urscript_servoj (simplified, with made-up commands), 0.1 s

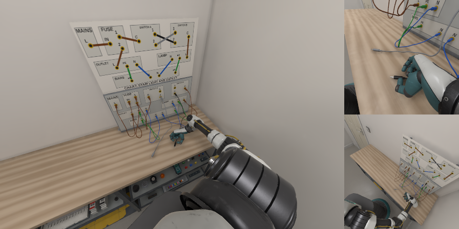R joints 4 45 69 94 -65 -37, 379 -412 18, -15 51 -85, 96 28 0, 11, tips 17 28 106, 18 66 108, 6 43 74, -10 40 66, -21 39 59. Torso joints 462. Base. Head -44 43. Camera 50 -64 750, 53 -51 -68, -70 -72 0
servoj([0.0617, 0.7866, 1.2007, 1.6476, -1.1396, -0.6396])
rq_move(225)
set_thumb([0.017, 0.028, 0.106])
set_index([0.018, 0.066, 0.108])
set_middle([0.006, 0.043, 0.074])
set_ring([-0.010, 0.040, 0.066])
set_little([-0.021, 0.039, 0.059])
set_torso([0.462])
set_base([0.000, 0.000, 0.0000])
set_head([-0.7690, 0.7472])

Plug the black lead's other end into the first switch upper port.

servoj([0.0780, 0.7714, 1.1713, 1.6388, -1.1527, -0.6648])
rq_move(224)
set_base([0.000, 0.000, -0.0001])
